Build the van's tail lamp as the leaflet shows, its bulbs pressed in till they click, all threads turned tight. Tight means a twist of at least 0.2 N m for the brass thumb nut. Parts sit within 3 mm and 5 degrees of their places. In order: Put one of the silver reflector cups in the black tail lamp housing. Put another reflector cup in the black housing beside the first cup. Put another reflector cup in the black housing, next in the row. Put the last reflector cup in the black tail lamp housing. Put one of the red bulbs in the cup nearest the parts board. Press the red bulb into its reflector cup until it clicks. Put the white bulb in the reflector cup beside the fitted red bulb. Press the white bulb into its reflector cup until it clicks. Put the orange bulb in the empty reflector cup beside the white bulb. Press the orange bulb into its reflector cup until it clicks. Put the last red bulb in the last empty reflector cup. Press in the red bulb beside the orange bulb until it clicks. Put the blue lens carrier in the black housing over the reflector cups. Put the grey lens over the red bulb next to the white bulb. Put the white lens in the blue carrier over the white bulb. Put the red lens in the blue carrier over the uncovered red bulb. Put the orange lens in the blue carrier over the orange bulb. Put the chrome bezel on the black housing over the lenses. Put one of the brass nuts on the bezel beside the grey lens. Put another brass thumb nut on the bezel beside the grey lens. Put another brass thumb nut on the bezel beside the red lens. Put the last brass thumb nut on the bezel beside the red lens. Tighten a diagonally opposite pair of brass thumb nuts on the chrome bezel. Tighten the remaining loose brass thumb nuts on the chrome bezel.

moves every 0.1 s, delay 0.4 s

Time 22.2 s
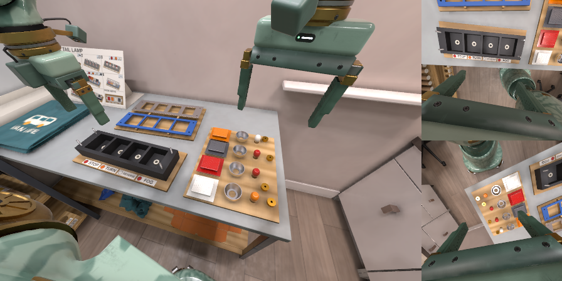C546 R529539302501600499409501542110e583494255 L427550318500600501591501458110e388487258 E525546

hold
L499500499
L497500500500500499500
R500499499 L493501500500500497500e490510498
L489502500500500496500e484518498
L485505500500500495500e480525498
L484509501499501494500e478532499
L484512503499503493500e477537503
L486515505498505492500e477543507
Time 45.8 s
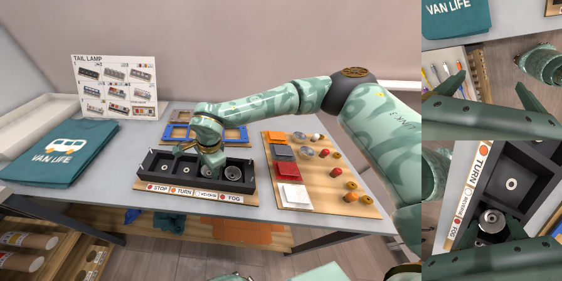C546 R499604315501600500446500584062e571533318 L374567273500600500589500455110e365537206 E486546

R562498514
R562500514
R563500515499499500500
R564500515
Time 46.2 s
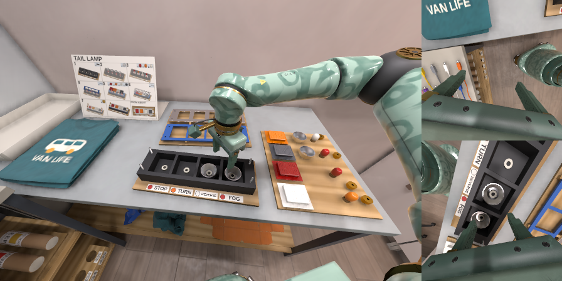C546 R517592320500600501446500584068e591527311 L374567273500600500589500455110e365537206 E486546

R564501515500499499500
R564501515
R563500515
R563501515
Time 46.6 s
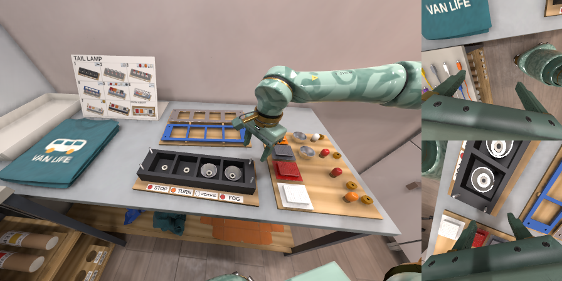C546 R547592328500600500445500583068e613529298 L374567273500600500589500455110e365537206 E486546

R564503515500499499500
R561507514
R549514511
R535521508
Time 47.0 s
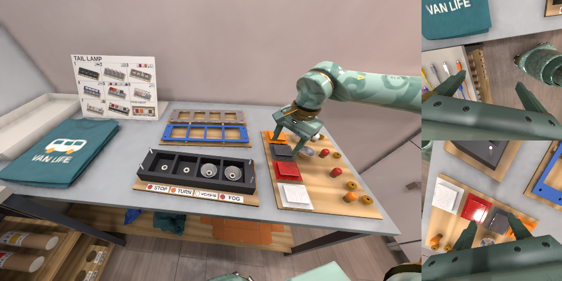C546 R570592333500600500444500583068e626533283 L374567273500600500589500455110e365537206 E486546

R519519504
R507513501
R501507500
R500504500
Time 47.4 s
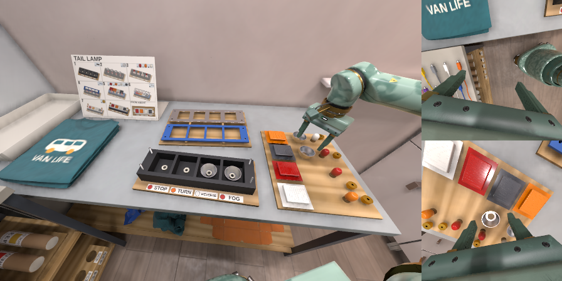C546 R593596339500600499444500583068e630537276 L374567273500600500589500455110e365537206 E486546

hold
hold
hold
R500509500e500497502
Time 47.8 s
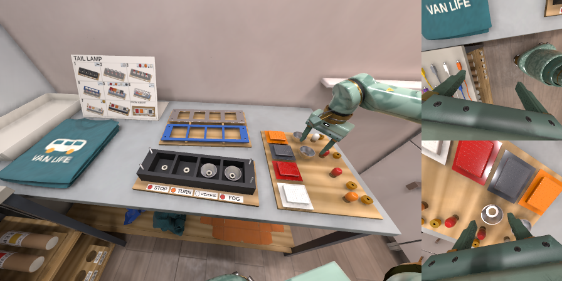C546 R596602340500600499444501583068e630538276 L374567273500600500589500455110e365537206 E486546

R500518500
R500518500
R500516500
R500510500
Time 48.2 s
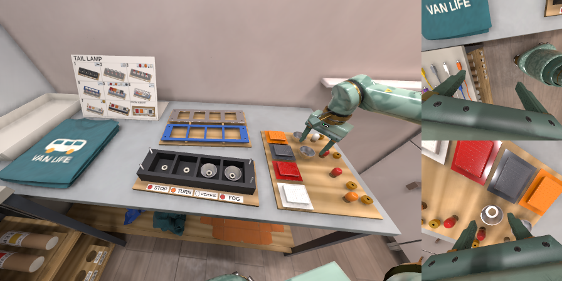C546 R596604340501600500444501583068e630538277 L374567273500600500589500455110e365537206 E486546

R500506499500500500485
hold
hold
hold
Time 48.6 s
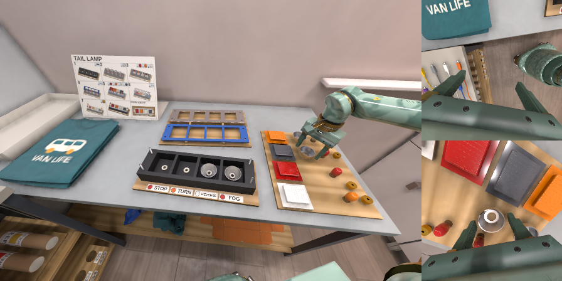C546 R596611340501600499444501583068e629538278 L374567273500600500589500455110e365537206 E486546

R500498500500500500497
R498485499
R494471499
R480462496
R466461494
R454468492
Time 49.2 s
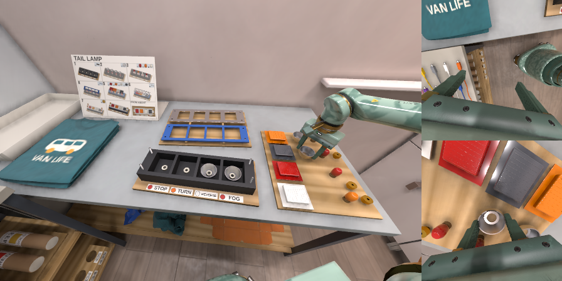C546 R596610340501600499444501583055e629538278 L374567273500600500589500455110e365537206 E486546

R447478490
R443486489e481484526
R442491489500501500500
R441495489
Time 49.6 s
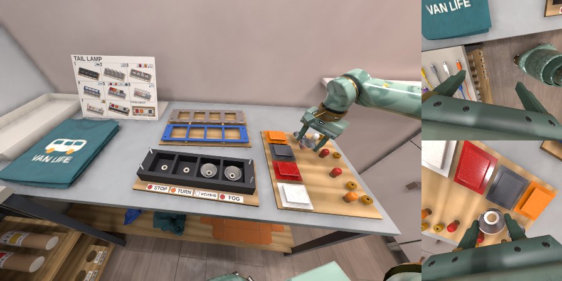C546 R585595338501600500444501583055e627534281 L374567273500600500589500455110e365537206 E486546

R441498489
R440500489
R440500489500501501500
R441500489
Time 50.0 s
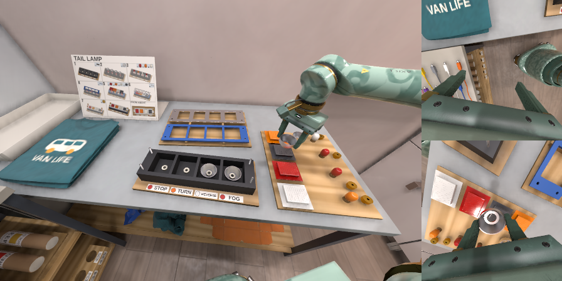C546 R561589334502600500444501583055e617528293 L374567273500600500589500455110e365537206 E486546

R441500489
R440500489e452495523
R440500489
R440500489500501501500
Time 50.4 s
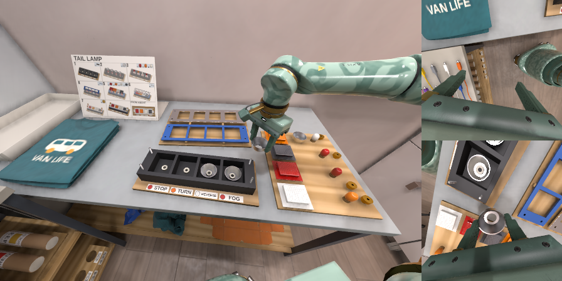C546 R535589329502600500445501584055e600525306 L374567273500600500589500455110e365537206 E486546

R440500489
R441501489
R443503490
R454508492
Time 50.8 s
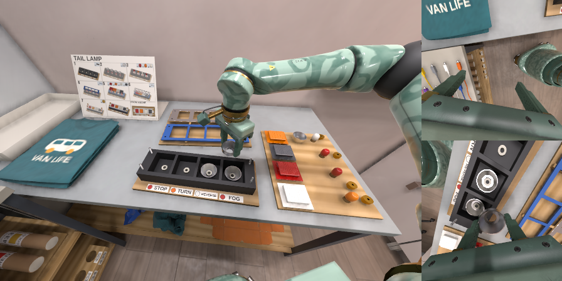C546 R510588324502600500445501584055e577523315 L374567273500600500589500455110e365537206 E486546

R467513494
R482514497
R493510499500501501500
R499506500
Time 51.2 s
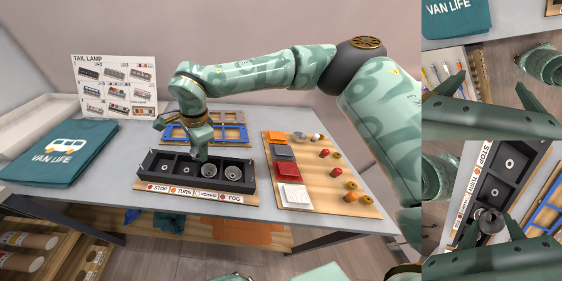C546 R485589319502600500446501584055e554525317 L374567273500600500589500455110e365537206 E486546

R501504500500500501500
hold
hold
hold
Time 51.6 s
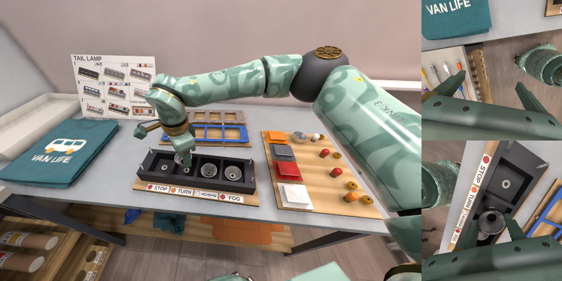C546 R478594318502600500447501585055e550528317 L374567273500600500589500455110e365537206 E486546

R500510499
R500520500
R501523500
R501520500500500501500
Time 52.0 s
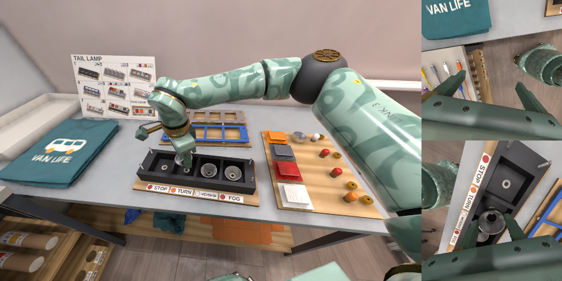C546 R479595318501600500446500584055e550529317 L374567273500600500589500455110e365537206 E486546

R500515499
R500510500
R500507500
R501507500
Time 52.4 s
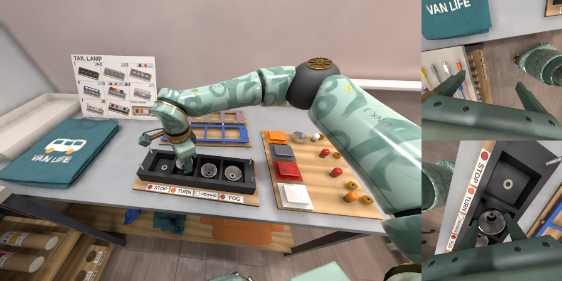C546 R479603318501600500446501584055e550534318 L374567273500600500589500455110e365537206 E486546

R501506500
hold
hold
hold
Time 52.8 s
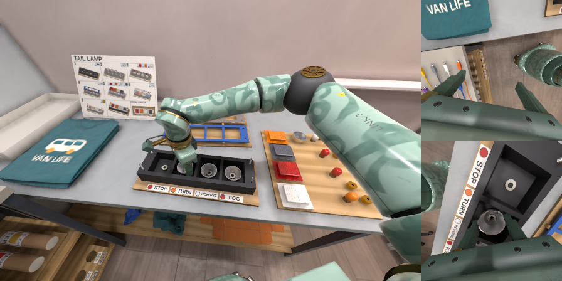C546 R479608318500600500446500584055e550537318 L374567273500600500589500455110e365537207 E486546

R501501500500500500505
hold
hold
R500499499
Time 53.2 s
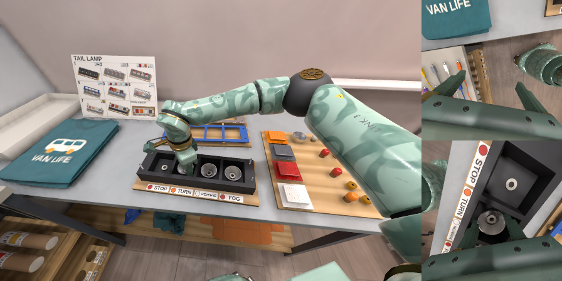C546 R478608318500600500446500584054e550537318 L374567273500600500589500455110e365537206 E486546

R500496499
R500482499
R503468501500500500509
R519466506
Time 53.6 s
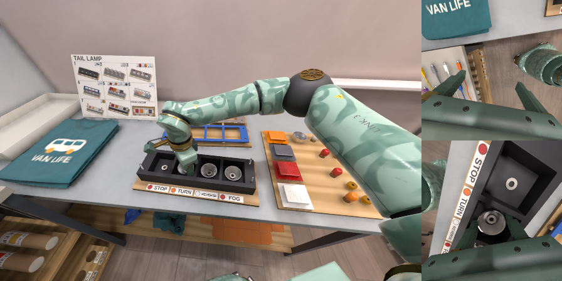C546 R479609318500600500446500584059e550537318 L374567273500600500589500455110e365537206 E486546

R537471513
R550484518
R557494520500501499500
R560500520
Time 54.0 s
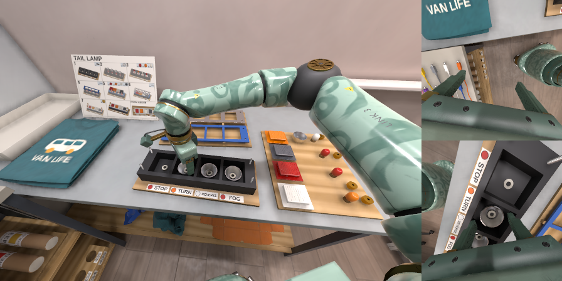C546 R482598319500600500446500584068e554530318 L374567273500600500589500455110e366537206 E486546

R560500521
R561500521500501499500
R561500521
R561500521
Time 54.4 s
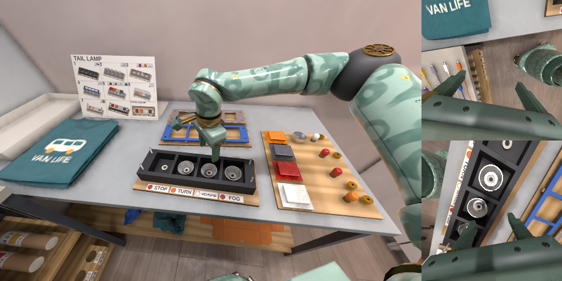C546 R505594328500600500447500585068e576527316 L374567273500600500589500455110e365537206 E486546

R560500521500501499500
R561500521
R560501520
R560500521500501499500
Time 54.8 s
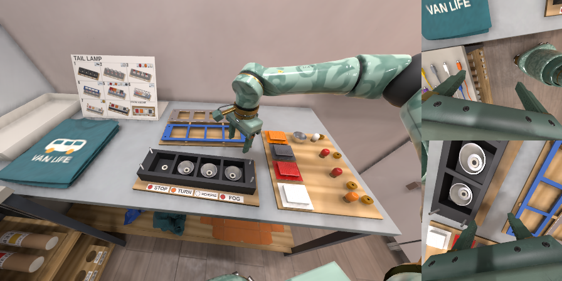C546 R531594337500600500448500585068e597527308 L374567273500600500589500455110e365537206 E486546

R560500521
R560500521
R560500522500501500500
R560502521
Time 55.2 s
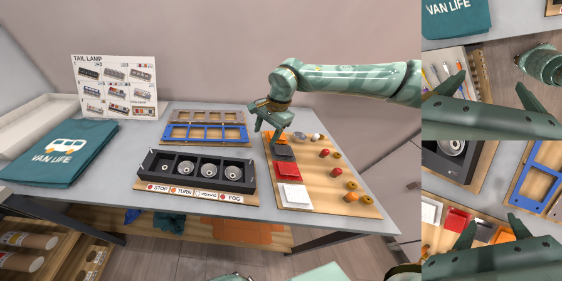C546 R557594347500600500449501586068e611528299 L374567273500600500589500455110e365537206 E486546

R558504520500501499500
R548511516
R534516512
R519516507
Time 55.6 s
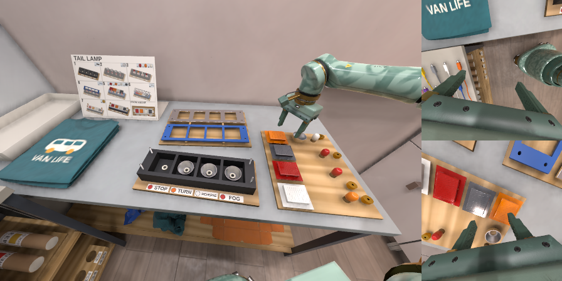C546 R582594356499600499450501587068e618531293 L374567273500600500589500455110e365537206 E486546

R506512502
R501507500
R500503500
hold
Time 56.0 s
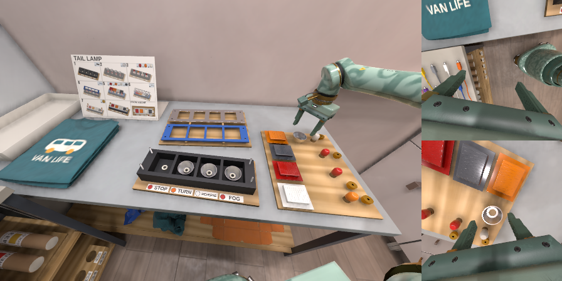C546 R598600361500600499450501587068e618533293 L374567273500600500589500455110e365537206 E486546

hold
hold
R500509500
R500518501
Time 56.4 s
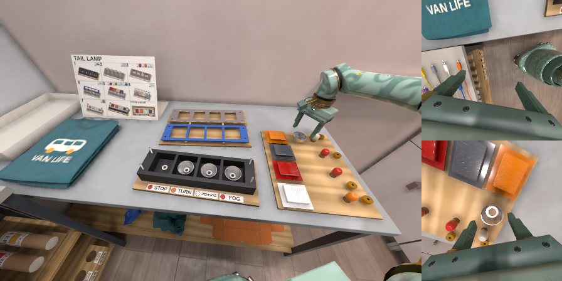C546 R598602362500600499450501587068e618534293 L374567273500600500589500455110e365537206 E486546

R500519500
R500515500
R500510500
R500506499501500500484
hold
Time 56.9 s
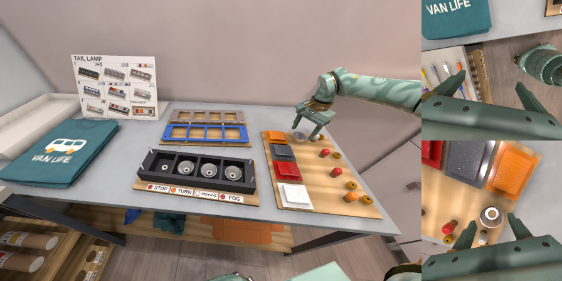C546 R598607362501600499450501587068e617536294 L374567273500600500589500455110e365537206 E486546

hold
hold
R500497500
R500484500500500500497
